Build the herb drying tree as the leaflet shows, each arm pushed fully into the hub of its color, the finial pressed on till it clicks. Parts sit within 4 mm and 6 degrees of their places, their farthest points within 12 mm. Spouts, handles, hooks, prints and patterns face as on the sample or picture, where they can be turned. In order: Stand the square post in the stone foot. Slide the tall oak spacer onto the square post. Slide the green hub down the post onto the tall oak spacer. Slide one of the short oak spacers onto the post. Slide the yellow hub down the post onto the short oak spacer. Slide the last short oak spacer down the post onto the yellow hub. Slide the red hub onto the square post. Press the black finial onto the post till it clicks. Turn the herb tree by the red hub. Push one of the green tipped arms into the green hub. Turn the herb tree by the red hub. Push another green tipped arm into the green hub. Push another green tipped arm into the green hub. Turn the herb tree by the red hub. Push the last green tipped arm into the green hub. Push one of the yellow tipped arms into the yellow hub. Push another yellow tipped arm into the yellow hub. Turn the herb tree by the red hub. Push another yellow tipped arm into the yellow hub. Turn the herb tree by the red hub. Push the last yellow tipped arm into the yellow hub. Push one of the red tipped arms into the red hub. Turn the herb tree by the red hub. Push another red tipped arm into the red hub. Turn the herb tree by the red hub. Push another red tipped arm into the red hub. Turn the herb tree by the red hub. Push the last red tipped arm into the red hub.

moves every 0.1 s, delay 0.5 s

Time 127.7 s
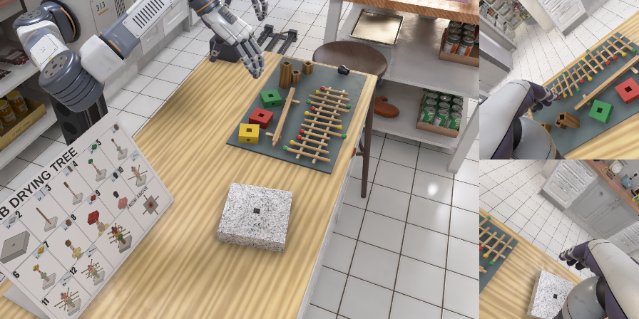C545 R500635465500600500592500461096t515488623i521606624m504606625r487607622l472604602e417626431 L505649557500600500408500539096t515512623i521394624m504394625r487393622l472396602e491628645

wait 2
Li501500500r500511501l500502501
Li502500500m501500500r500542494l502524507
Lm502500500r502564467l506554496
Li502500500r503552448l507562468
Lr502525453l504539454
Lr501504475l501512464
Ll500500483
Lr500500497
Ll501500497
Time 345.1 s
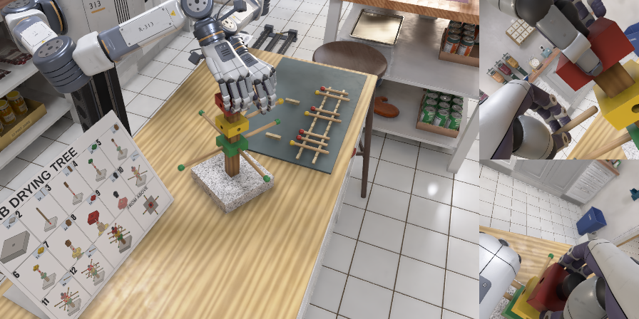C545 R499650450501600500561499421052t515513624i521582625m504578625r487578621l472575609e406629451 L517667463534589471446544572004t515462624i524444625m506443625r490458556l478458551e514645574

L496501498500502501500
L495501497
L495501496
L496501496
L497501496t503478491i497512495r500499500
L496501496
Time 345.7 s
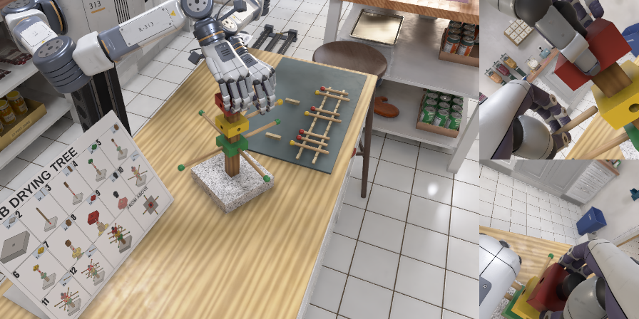C545 R499650450501600500561499421052t515513624i521582625m504578625r487578621l472575609e406629451 L516667463533590470447544572004t515462624i524444625m506443625r490458556l478458551e514645574

L495501495
L495500494
L494500494
L493500494
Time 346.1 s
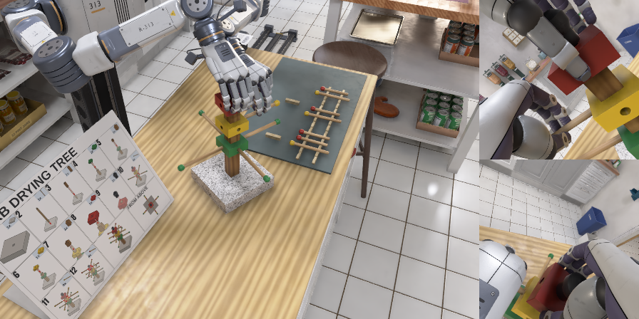C545 R499650450501600500561499421052t515513624i521582625m504578625r487578621l472575609e406629451 L514667462532590470447544573004t515462624i524444625m506443625r490458556l478458551e514645573

L493501494
L493501494
L493501494
L493500494
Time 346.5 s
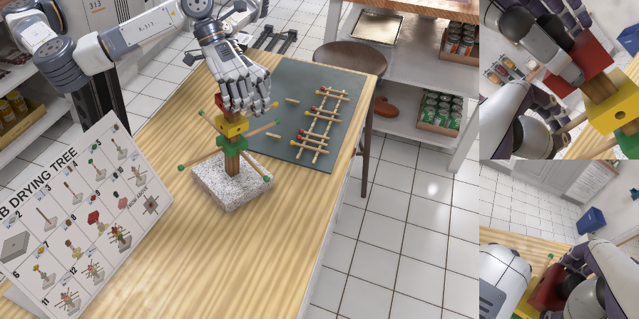C545 R499650450501600500561499421052t515513624i521582625m504578625r487578621l472575609e406629451 L512667461532590470447543572004t514462624i524444625m506443625r490457556l478458551e513645571

L493500494
Rt507535491m499490498l501498500 L492500494
L492501494
Lt507478491i497512495
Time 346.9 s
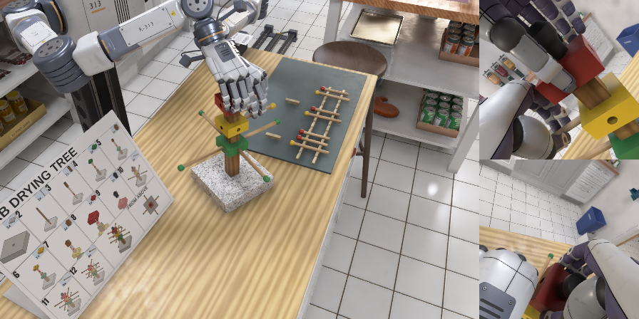C545 R499650450501600500561499421052t515513624i521582625m504578625r487578621l472575609e406629451 L510667459533590470446543572004t514462624i524444625m506443625r490457556l478458551e512645569

R500501498500500500500 L500501499
hold
L500500499
L499500499500500500500
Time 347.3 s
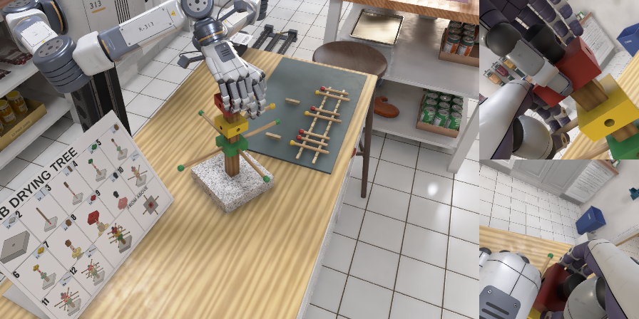C545 R498650450501600500561499421052t514513624i521582625m503578625r487578621l472575609e406629451 L510667459533590470446543572003t512462624i524444625m505443625r490457556l478458551e512645568

Lt508477491
Rl501500500
L499500499t505486495i499507497m500508496
L499500499499501500500t501498499i500501499m500501499
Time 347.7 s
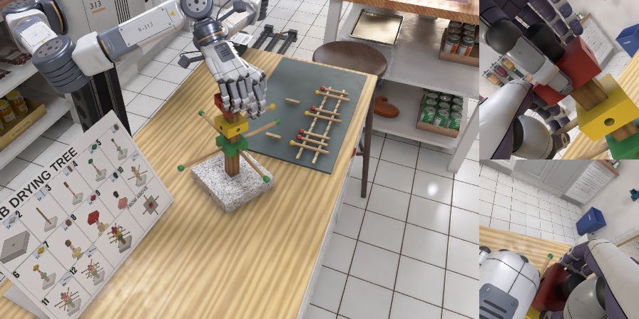C545 R498650450501600499561499421052t515513624i521582625m503578625r487578621l472575609e405629451 L510667459532590470447543573004t513462624i523444625m506443625r490457556l478458551e512645568

Lt500502500i500498500m500498500
Lt500503500i500496500m500496500
Lt501506500i500494500m500494500r500501501l500501501
Lt502506500i500494500r500500503
Rl500499500 Li500497500r500501504l501502505
Lt501502500i501499501r500502507l501501503
Lr500501504l501502506
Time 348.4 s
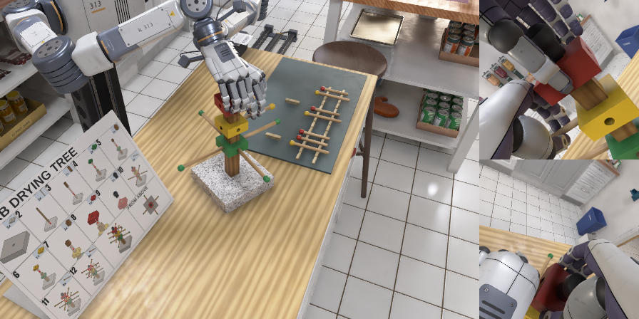C545 R498650450501600500562499421052t515513624i521582625m503578625r487578621l473575609e405629451 L510667459532590469447544573009t513465624i523441625m506441625r490457556l478458551e512646569

Lm501500500r500499503
Lr500500502l500501504
L500500500r500500502
Rt503522496i500488499m500494499r500497500 L501498501
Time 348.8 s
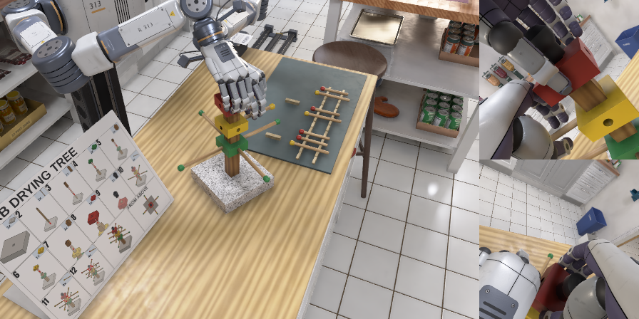C545 R498650450501600499562499421052t515513624i521582625m503578625r487578621l473575609e405629451 L510667459532589469447544573019t514470624i523436625m506436625r490458559l478460554e512646569

Rt501504500i500498500m500499500r500499500 L501495503r500501501l501500501
Rt500498500i500502500m500502500r500502500l500502500 L502490507t501500500r500501501
Rt500497500i500504500m500504500r500504500l500504500 L504485511
R500500500t500493500i500508500m500509500r500508500l500511500 L508482514501501500500
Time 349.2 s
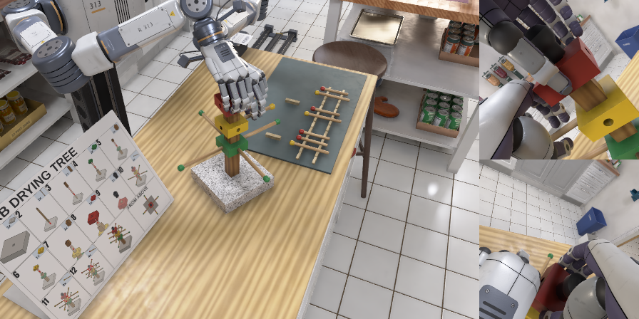C545 R498650450501600499562499421052t515513624i521582625m503578625r487578621l472575609e405629451 L510667459532589469447544573019t514471624i524436626m507436625r490459564l478461559e512646569

R501496501t500489500i500511500m500514500r500512500l501515499 L514483515503504499500
R501491501500499500500t500492500i500505500m500510500 L522485516504508499500t500499500i500502500m500501500
R501487501500497500500t500497500m500505500 L531490516506512498500t500493499i499505499m499503499r500500499l500499499
R500486501501493501500t500501500l500501500e501496501 L538496516508515497500t500499500i500502500m500501500r500500501l500499500e508490530
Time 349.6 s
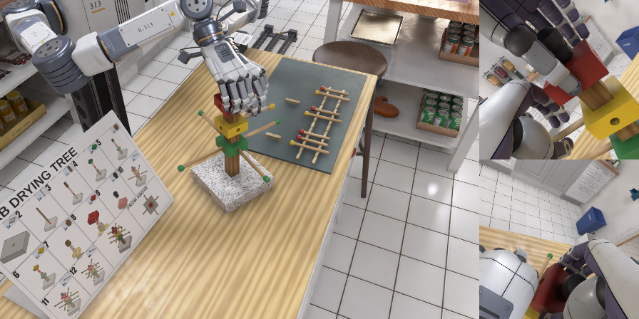C545 R498650449501600500561499421057t515510624i521584625m504580625r487580622l472576609e405629451 L510663461532589469447544573019t515471624i524436626m507436625r490460566l479461560e513644571

R500488500501487501500t500502500m500499500l499501500e494496497 L538503514509517497500t500492498i499504499m500504499r500500499l500500499e506491526
R500492500500480500500l499502500 L536511512509517497500t500501500i500500499m500500501r500500501l500500501
R499495499500472500500 L530520510508517496500t500495499i500503499m500503499r500500499l500500499
R499498500500467500500 L526529508508518496500t500503502i501498501m500499501r500500501l500500501
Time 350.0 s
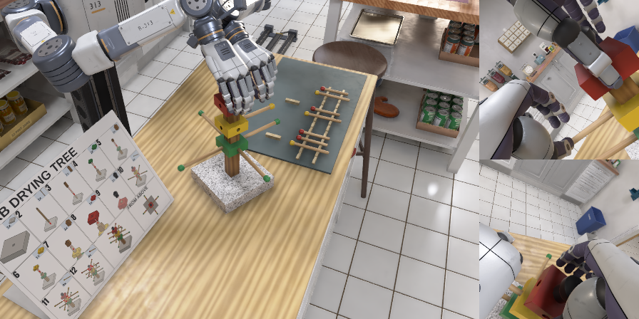C545 R498648449501600500561499421076t515501624i521592626m504592626r487591622l473591608e406628451 L516658467531590470453542578018t515470624i524437626m507437625r490460566l479461560e515641577

R499500500500465500500 L522537507509518496500t500503501
R499501500500464500500 L520541506509518496500
R499501500500464500500 L518542506509518496500i500499500
R499500500500463500500 L518543506509518496500
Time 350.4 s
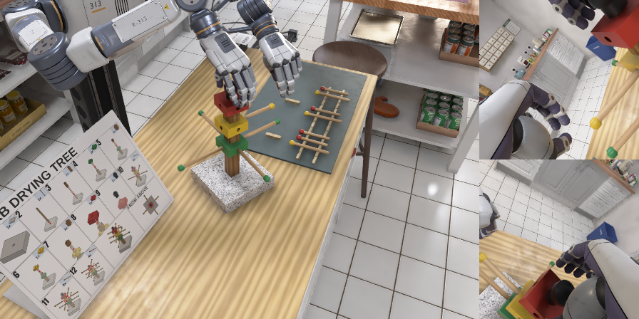C545 R498644450500600500580500440074t515502624i521591626m504591626r487591622l472592608e403627450 L532661473529592475477532592010t515465623i523441624m506439625r490460566l478461559e518639588

R500500500500463500500 L518542506509518496500
R500501500500466500500 L518542506509517496500
R499502501500471500500 L518543506509517496500
R498504501500476500500 L516541505508516497500e495513481
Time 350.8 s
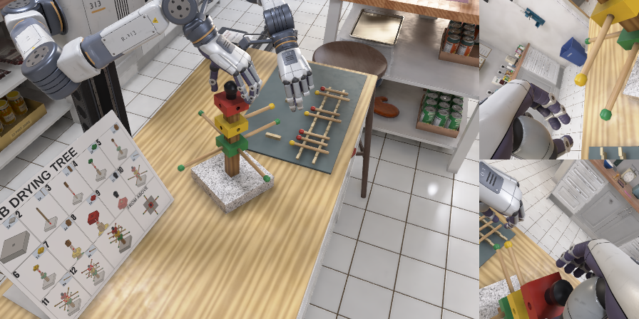C545 R498644450499600500599501484074t515502624i521591626m504591626r487591622l472591608e400631447 L540676475528594479502521598014t515468624i524439626m506439626r490460566l478461560e518644590

R497507501500478500500 L514536504507513497500
R497509501500480500500t500505500i500495500m500495500r500495500l500495501 L510528503505509498500
R497511502500484500500l500495501 L505519502503506498500
R497511502500489500500t500505500m500495500r500495500l500496500 L503511501
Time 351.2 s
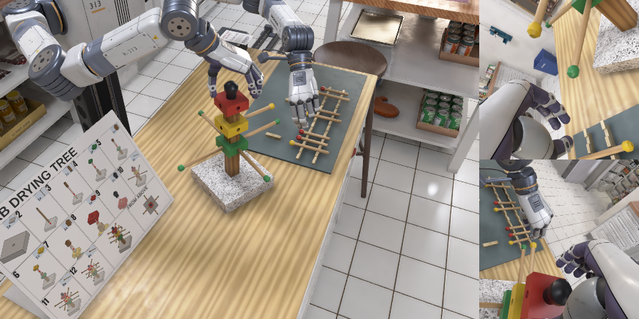C545 R498644450499600500597501526074t515502624i521591626m504591626r487591622l472591608e403632449 L547691478528595484522510597014t515468624i524439625m506439626r490460566l478461560e517649587

R497509502500493500500t500505500i500495500m500495500r500495500l499501499e498503499
R497505501t500505500i500495500m500495500r500495500l499503498 L501501500
R498502500500499500500t500505500i500495500m500495500r500495500
Rt500499500i500495500m500495500r500495500l499508498
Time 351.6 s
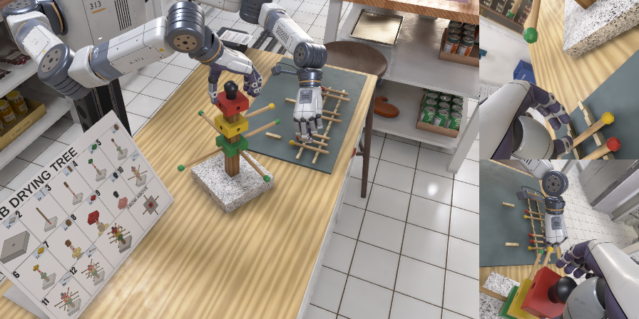C545 R497647450500600500584500554067t515506624i521587626m504587626r487588622l473585610e407633452 L552705479529595487539501592014t515468624i524439625m506439626r490460566l478461560e515655580

Rt500499500i499500500m500495500r500495500 L500500500
Rt500503500i500499500m500499500r500495500
Rt501519498i500494499m500498499l500502499
Rt502532494i500486498m500495498r500497500l500499500
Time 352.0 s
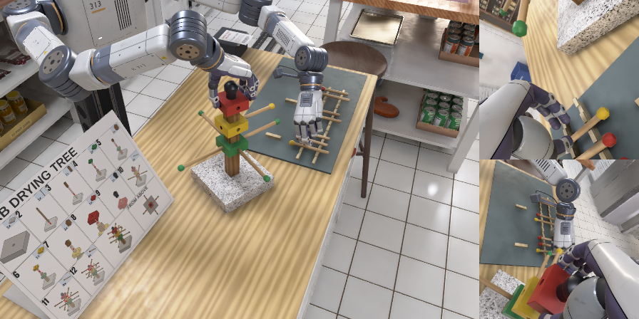C545 R496650451500600500580500560057t515510624i521583626m504582626r487582622l473583611e407634451 L552706479529595487540500592014t515468624i524439625m506439626r490460566l478461560e515655579

Rt502537492i499482497m501492498r501495499
Rt502534492i499481497l500497501
Rt502535492i499479497m500489498
hold
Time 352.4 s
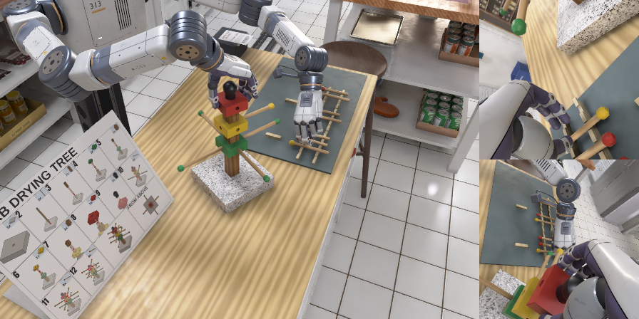C545 R496650451500600500580500560056t515510624i521582625m504579626r487578622l472590609e407634451 L552706479529595487539500592014t515468624i524439625m506439626r490460566l478461560e515655579

Ri500479497
L499499501
hold
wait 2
L500502499
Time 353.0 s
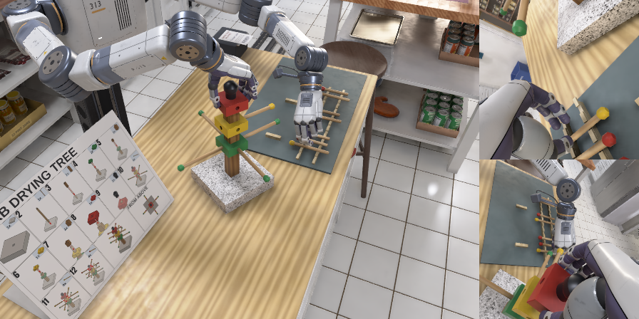C545 R496650451500600500580500560053t515513624i521582625m504578625r488579621l472587610e407634451 L552706479529595487539500592014t515468624i524439625m506439626r490460566l478461560e515655579

L500505499
L501510500
L502514500
L502516500
L501515499
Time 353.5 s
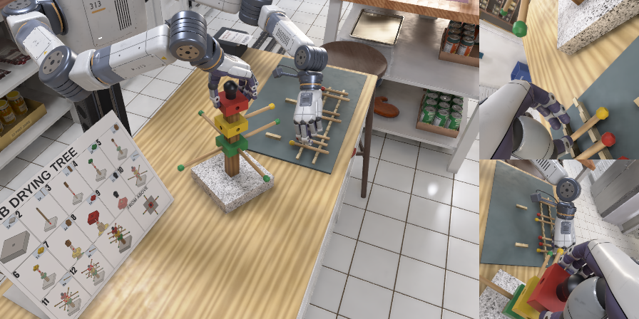C545 R496650451500600500580500560053t515513624i521582625m504578625r488579621l472587610e407634451 L552706479529595487539500592014t515468624i524439625m506439626r490460566l478461560e515655579

L501510499
L500507499
hold
hold
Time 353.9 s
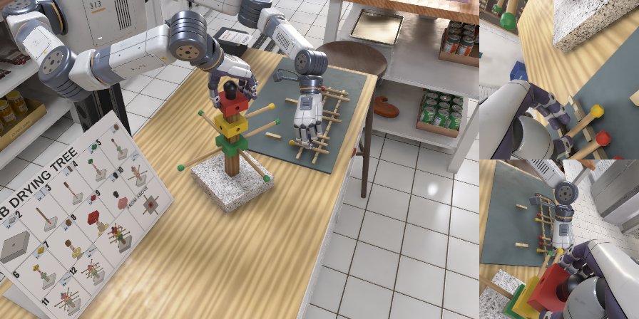C545 R496650451500600500580500560053t515513624i521582625m504578625r488579621l472587610e407634451 L553711479529595487539500592014t515468624i524439625m506439626r490460566l478461560e514658578

hold
Lt500495500i500505500m500506500
hold
Li500505500m500506499
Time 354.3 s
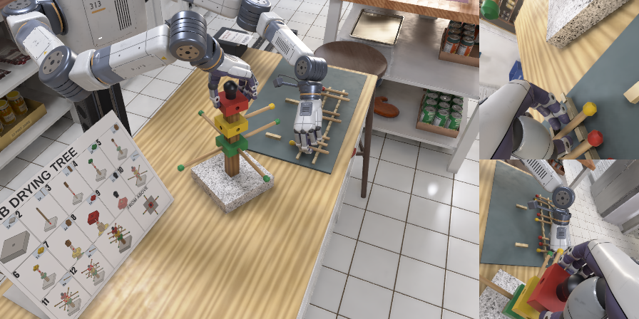C545 R496650451500600500580500560053t515513624i521582625m504578625r488579621l472587610e407634451 L553714479529595487539500592014t515468624i524439625m506439626r490460566l478461560e513659578

Lt499500500i500506500
Lt500496499i499503499m500503499l501500499
Lt501486495i498506497m499507497r500500498l501500498
Lt503476491i498509496m499510495r500500497l501500497
Li498509496
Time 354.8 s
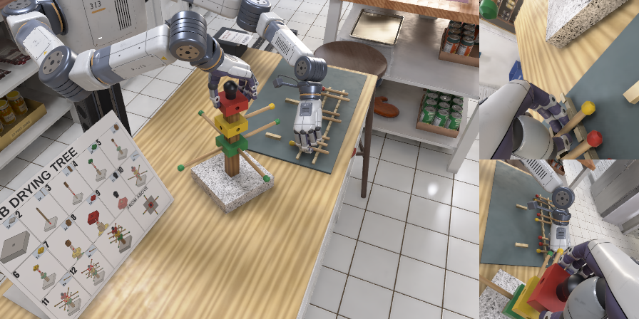C545 R496650451500600500580500560053t515513624i521582625m504578625r488579621l472587610e407634451 L553714479529595487539500592007t515465625i524443626m507443626r490460566l478461560e513659578

Lt502483494i499507497m500508496r500500497l501500497
Lt502484494i498508497r500500497
Lm499508496l500500498
Lr500500497l500500498
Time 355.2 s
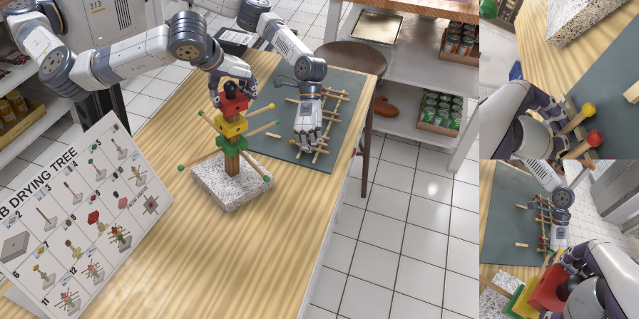C545 R496650451500600500580500560053t515513624i521582625m504578625r488579621l472587610e407634451 L553714479529595487539500592004t515464624i524445625m506445625r490460565l479461558e513659578

hold
Lr500499497l500499498
L500498500
L500495500
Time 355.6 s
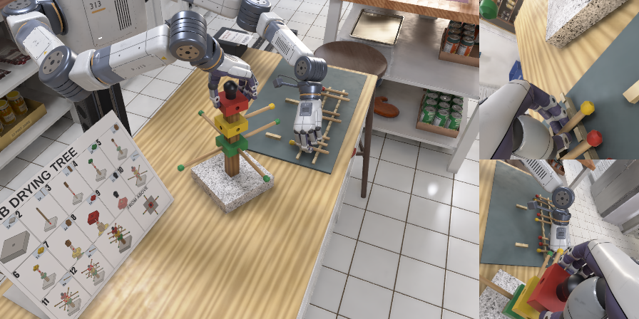C545 R496650451500600500580500560053t515513624i521582625m504578625r488579621l472587610e407634451 L553714479529595487539500592004t515463624i524444625m507445625r490460561l479461555e513659578

R500501500 L499489501r500499498l500499498
R500502500 L497485502
R500504500 L490482504500502499500
R500505500 L482482508500504499500t501484494r499499499l500499499
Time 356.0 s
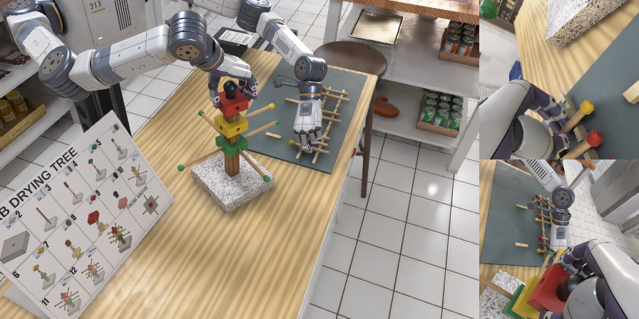C545 R496650451500600500580500560053t515513624i521582625m504578625r488579621l472587610e407634451 L553714479529595487539500592004t515463624i524444625m506445625r490459558l479460553e513659578

R500506499 L470485514499506499500e509491530
L461488518499507500500
L454488517499509500500r500499500
L453485512500510500500t502481493i498509496m500509496
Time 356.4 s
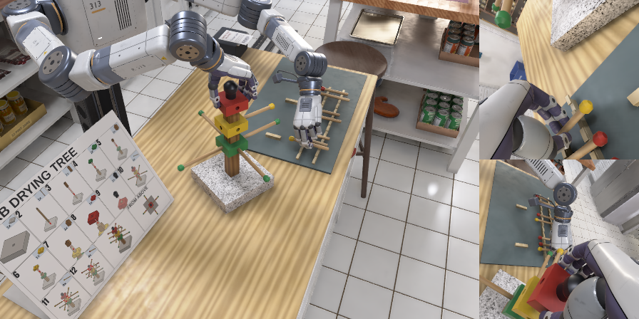C545 R496650451500600500580500560052t515513624i521582625m504578625r488579621l472587610e407635451 L551709480530595487540500592004t515463624i524444625m506445625r490459557l478459551e514657580

L452481504500510500500t502479492i498510496
L453475497500510499500t502477490i498511495m499511495
L454471490499510499500t502480492i498510496m499510495e502485493
L455469486499511500500t501484494i498507497m499508496
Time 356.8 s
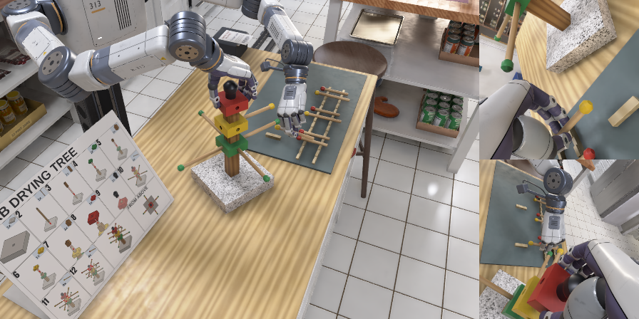C545 R496650451500600500580500560052t515513624i521582625m504578625r488579621l472587610e407635451 L537703486530594483549501587004t515463624i524444625m506445625r490458556l478458551e518654593

L456469484500510500500
L456468483500510500500
L456468483499510499500i499508497
L456468484499510499500
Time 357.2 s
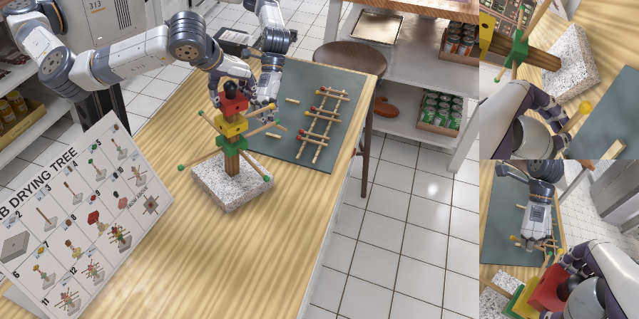C545 R496650451500600500580500560052t515513624i521582625m504578625r488579621l472587610e407635451 L518694486529593478560500580003t515463624i524444625m506445625r490457556l478458551e518651595

L458469484499510499500
L462471484500509500500e495483475
L470476484500508500500
L479482486500506500500
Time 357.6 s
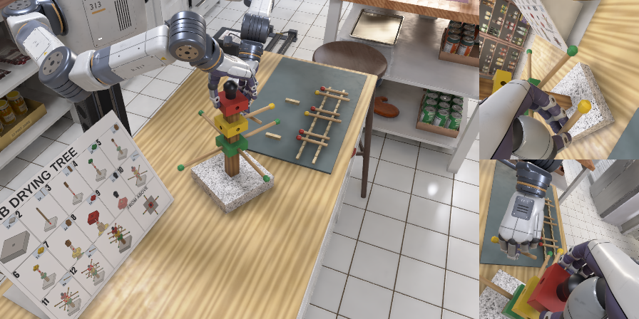C545 R496650451500600500580500560052t515513624i521582625m504578625r488579621l472587610e407635451 L500681480526593474571500571004t515463624i523444625m507444625r490457556l478458551e518645587

L490490489
L497495493
L501499496
hold
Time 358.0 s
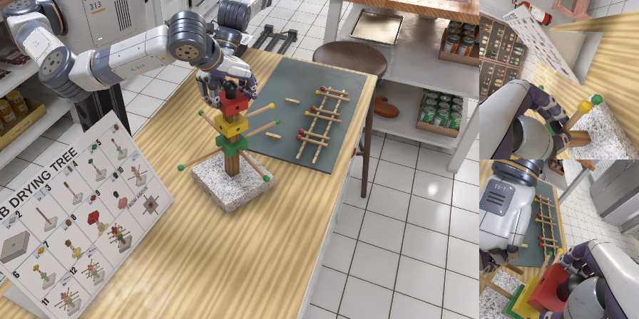C545 R496650451500600500580500560052t515513624i521582625m504578625r488579621l472587610e407635451 L485669474524592470579500561004t515463624i524444625m507444625r490457556l478458551e516639578

hold
L501501499
hold
hold
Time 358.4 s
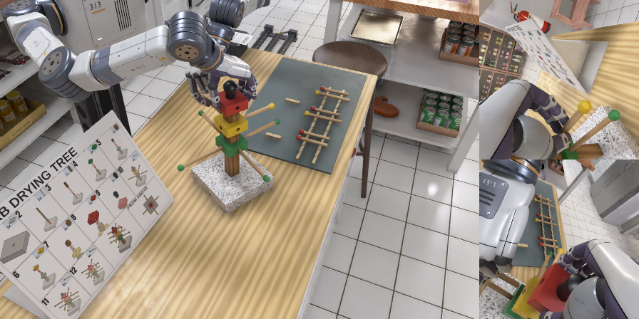C545 R496650451500600500580500560052t515513624i521582625m504578625r488579621l472587610e407635451 L482666471523592469581500559004t515463624i524444625m507444625r490457556l478458551e514638574

L501501499
L502502499
hold
L501501499
Rm501491498r500495499
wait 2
L501501498499502500500
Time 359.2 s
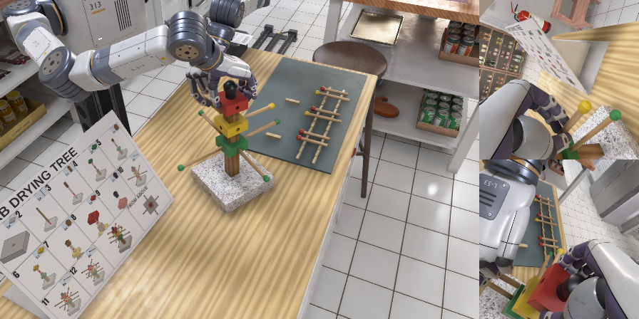C545 R496650451500600500580500560052t515513624i521582625m504578625r488579621l472587610e407635451 L482666471523592469581500559004t515463624i524444625m507444625r490457556l478458551e514638574

L502501497499503499500
L502501496499504499500
L503500495499503499500
L503500494499503499500
L504500494
L504500495
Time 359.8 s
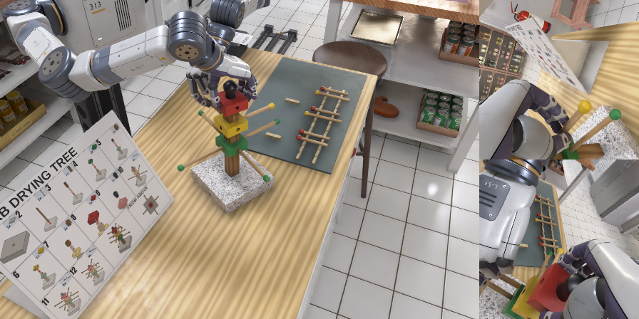C545 R496650451500600500580500560052t515513624i521581625m504578625r487579621l472587610e407635451 L482667470522592468581501558004t515463624i524444625m507444625r490457556l478458551e514639573

L504501495
L503501495
L504500494
L505500494t501482493i498509497m499510495
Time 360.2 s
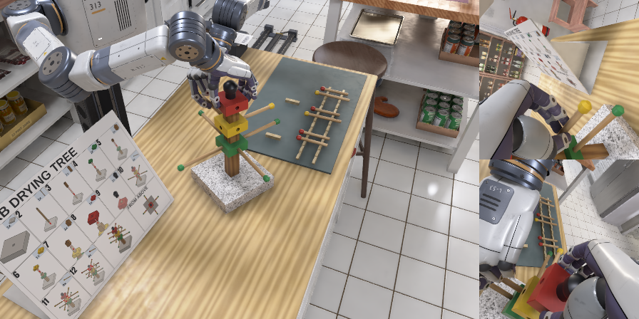C545 R496650451500600500580500560052t515513624i521581625m504578625r487579621l472587610e407635451 L483666469522591466584500554004t515463624i524444625m507444625r490457556l478458551e514639572

L506500493t501480492i498510497m499511495
L506501493t501477491i498511496m499512494
Rt505536491 L506501493
L506501493i497512495
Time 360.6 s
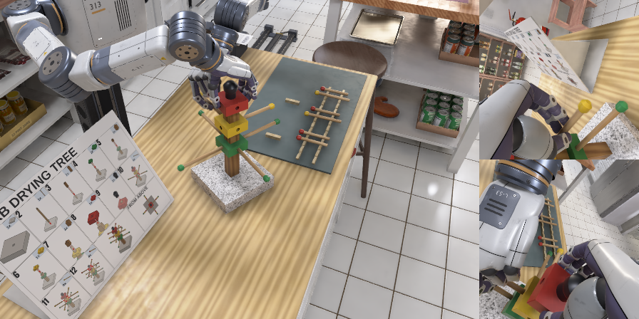C545 R496650451500600500580500560052t515513624i521581625m504578625r487579621l472587610e407635451 L484666467522591466584500554004t515463624i524444625m507445625r490457556l478458551e513639571

L506501493
L507501493
L507501493
L507501493
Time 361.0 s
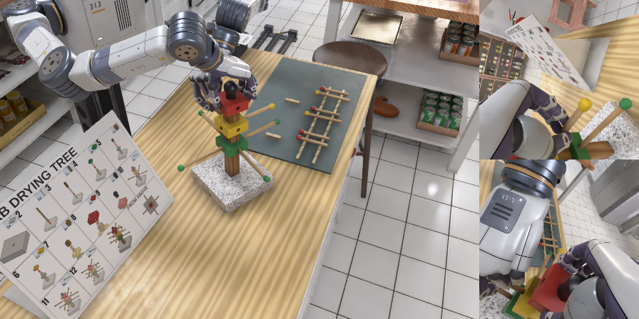C545 R496650451500600500580500559052t514513624i521581625m504578625r487579621l472587610e407635451 L485666465522591466584500554003t516462624i524444626m507445625r490457556l478458551e513639569

L507501492
R501501499500500500500 L501501499500500500500t499478490
hold
hold
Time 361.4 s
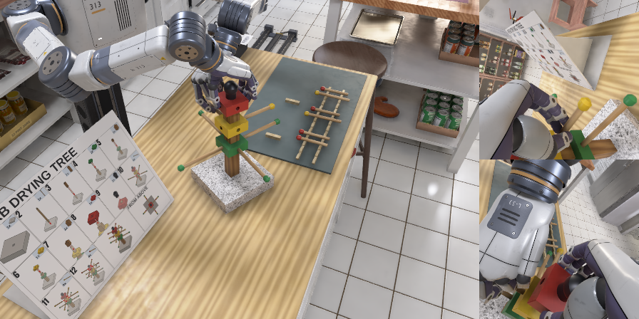C545 R496650451500600500580500559052t514513624i521582625m504578625r487579621l472587610e407635451 L486666464522591466584500554003t517462624i524444626m508445625r490457556l478458551e512640568

L502501499500499500500
Lt498479491
hold
L502501500
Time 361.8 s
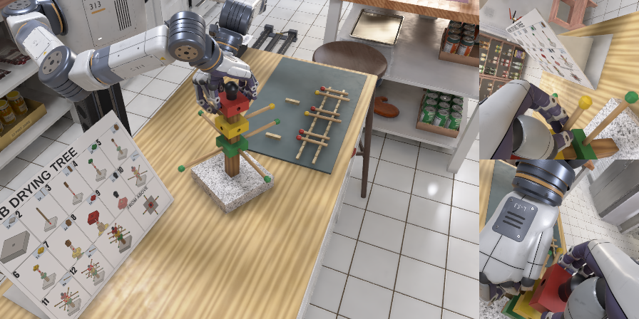C545 R496650450500600500580500559052t515513624i521582625m504579625r487579621l472587610e407635451 L486666463522591466584500554003t517462624i524443626m507445625r490457556l478458551e512640568

L503501500499500500500
hold
L503501500500501500500
L503501500500502500500t498483493i499510496m498509495
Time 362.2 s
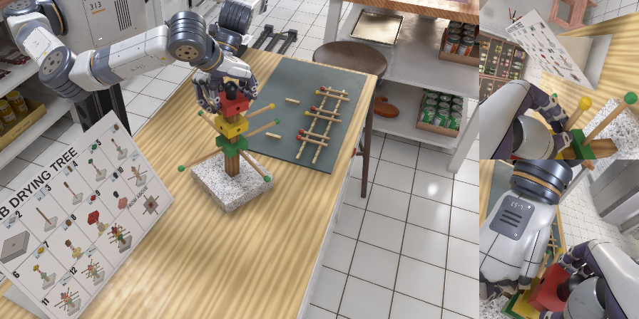C545 R496650450500600500580500559052t515513624i521582625m504579625r487579621l472587610e407635451 L486666463522591466584500554003t517462624i523443626m507445625r490457556l478458551e512640568

L503501500500502500500t499493498i500504499m499504499
L503501500500502500500t500501500i500499500m500499500
L503500500t500503500i500497500m501497500
Lt500505500i500495500m501495500
